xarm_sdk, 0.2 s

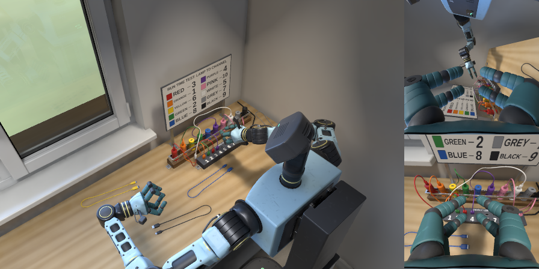R 522 -164 190, 84 7 -53, 8 -100 0, 17, tips 19 -17 130, 19 16 130, -19 16 130, -19 -17 130. L 377 273 256, -26 -97 1, -17 4 -98, 23, tips 19 19 109, 19 -20 109, -19 -19 109, -19 20 109. Base. Camera -286 624 1294, 56 -44 -70, -64 -77 -2
right.set_servo_cartesian([522.3, -163.6, 190.0, -179.7, -57.8, 4.4])
right.set_gripper_position(128)
right.move_thumb(18.5, -16.8, 130.2)
right.move_index(18.6, 16.2, 130.5)
right.move_middle(-18.6, 16.1, 130.3)
right.move_ring(-18.6, -17.2, 130.1)
left.set_servo_cartesian([377.4, 273.0, 256.0, -89.6, -10.1, 164.7])
left.set_gripper_position(176)
left.move_thumb(18.6, 19.5, 109.3)
left.move_index(18.6, -19.8, 109.4)
left.move_middle(-18.6, -19.5, 109.1)
left.move_ring(-18.6, 19.7, 109.5)
base.move(0.0, 0.0, 0.0)

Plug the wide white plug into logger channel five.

right.set_servo_cartesian([543.7, -148.7, 187.6, -180.2, -58.4, -1.7])
right.set_gripper_position(61)
right.move_thumb(18.5, -11.8, 129.2)
right.move_index(18.6, 7.2, 127.5)
right.move_middle(-18.6, 7.1, 127.3)
right.move_ring(-18.6, -8.2, 128.1)
left.set_servo_cartesian([377.9, 273.3, 256.3, -89.6, -10.1, 164.7])
left.set_gripper_position(177)
left.move_thumb(18.6, 20.1, 109.4)
left.move_index(18.6, -19.7, 109.5)
left.move_middle(-18.6, -20.0, 109.2)
left.move_ring(-18.6, 20.0, 109.1)
base.move(0.1, 0.1, 0.0)
